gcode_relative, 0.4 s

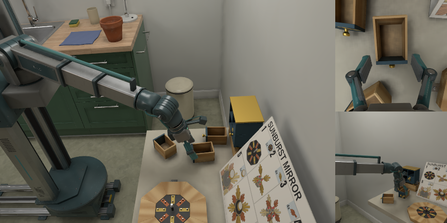R 797 -348 870, 37 3 -93, 8 -100 0, 76. Camera 788 -1045 1619, -8 78 -62, 100 3 -9

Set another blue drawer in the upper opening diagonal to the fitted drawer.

G91 G1 X1.7 Y0.4 Z-8.8
